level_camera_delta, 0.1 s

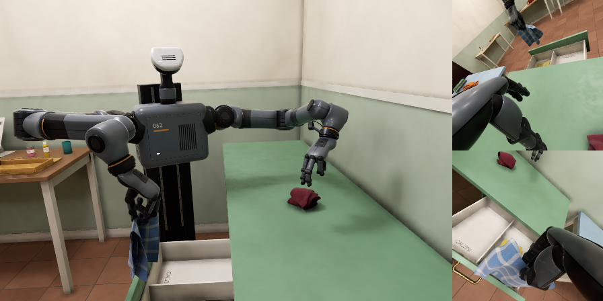R -231 357 694, -26 97 -1, 97 26 3, 0, tips 16 33 123, 24 49 124, 6 48 124, -14 43 56. L 287 365 963, 1 100 0, 69 -1 72, 92, tips 17 8 124, 29 -101 125, 6 -101 125, -13 -40 67. Base. Camera 1338, -1 26 97, 100 4 0

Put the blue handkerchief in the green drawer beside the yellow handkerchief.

R516543492500500500500t503512496i499492497m500495497r500499501 L515504538501512500501t500500500i500500500m500500500r500500500 B500500500
